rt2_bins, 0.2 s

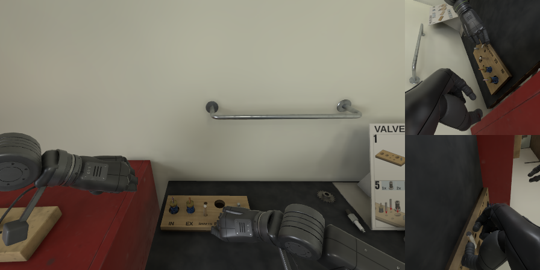R 503 -4 27, 66 11 -74, -16 99 0, 12, tips 18 28 107, 17 66 108, 6 43 74, -10 40 66, -22 39 59. L 470 264 167, 56 12 -82, -21 98 0, 9, tips 15 -30 124, 15 -64 126, 7 -44 74, -10 -40 66, -21 -39 60. Base. Head 9 20. Camera 163 15 502, 87 14 -48, 15 -99 -2

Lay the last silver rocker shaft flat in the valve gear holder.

0 128 129 126 128 128 128 226 128 128 128 128 128 128 128 128 128 128 128 128 128 128 128 128 128 128 128 128 128 231 128 128 128 128 128 128 128 128 128 128 128 128 128 128 128 128 128 128 128 128
